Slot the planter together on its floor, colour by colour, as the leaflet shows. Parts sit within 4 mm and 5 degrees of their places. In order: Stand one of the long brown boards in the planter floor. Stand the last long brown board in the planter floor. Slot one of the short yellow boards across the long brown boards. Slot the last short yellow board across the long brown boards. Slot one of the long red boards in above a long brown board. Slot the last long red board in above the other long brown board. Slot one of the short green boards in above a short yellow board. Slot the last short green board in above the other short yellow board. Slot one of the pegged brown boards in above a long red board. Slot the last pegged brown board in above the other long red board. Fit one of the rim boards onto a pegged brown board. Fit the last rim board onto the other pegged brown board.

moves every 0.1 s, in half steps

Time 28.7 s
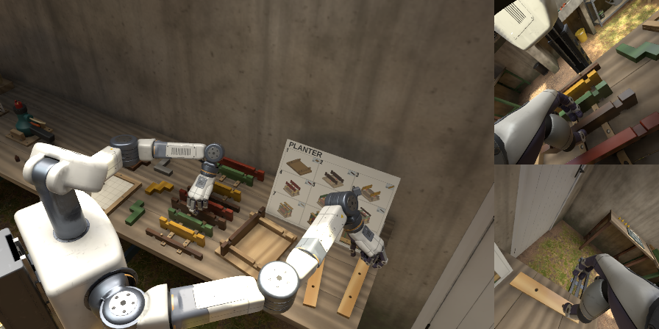C540 R596750439500600500588500452054t515512624i524581625m506581625r490540566l478539559e523706385 L461774513500600499548500588020t515470624i523436625m506436625r490460566l479461559e397724534

L500528500t500495500i500504500
L500516500t500496500i500505500m500504500
L500506500t500496500
Lt500496500i500505500m500504501
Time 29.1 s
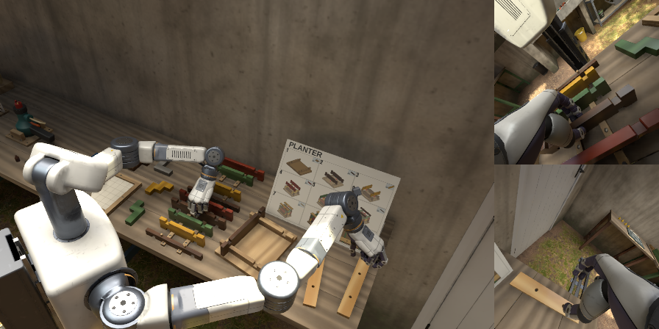C540 R596749439500600501588500452054t515512624i524581625m506581625r490540566l478539559e523706385 L461777513500600500548500588011t515467625i524440626m506440625r490460566l479461559e397726533

Lt500501500i500499500m500501501
Lt501490497i499505498m500503498r500500499l500500499
Lt502481493i498509497m500507496r500500497l500500497
L500498500t503474489i498513495m500511494
L500484500r500500497
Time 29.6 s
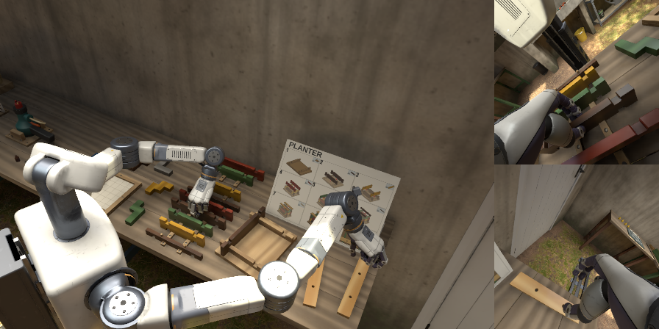C540 R596750440500600500588500452054t515512624i524581625m506581625r490540566l478539559e523707385 L461777513500600500548500588008t515464624i523441625m507440625r490460563l479461557e397726533

L502466499i498514495r500500497l501499498
L510442493500496500500m499511495r500500497l501499498
L520428486500492500500t502477491r500500497l501499498
L535432477500480500500r500500497l500500498e522470499
